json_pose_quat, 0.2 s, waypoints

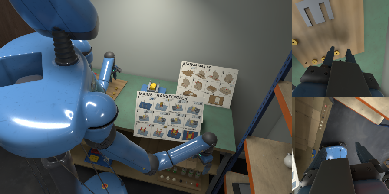R 590 -242 906, 0 0 -100, 0 -100 0, 94. L 334 650 947, 6 9 -99, 91 40 9, 38. Base. Camera 34 -693 1936, 31 69 -65, 92 -38 4
{"right": {"position": [0.590, -0.242, 0.906], "rotation": [0.000, -1.000, 0.000, 0.000], "gripper": 0.094}, "left": {"position": [0.334, 0.650, 0.947], "rotation": [0.000, 0.544, 0.837, 0.055], "gripper": 0.038}, "base": [0.000, 0.000, 0.000]}

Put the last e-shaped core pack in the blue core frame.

{"left": {"position": [0.290, 0.671, 0.938], "rotation": [-0.003, 0.473, 0.880, 0.033]}}
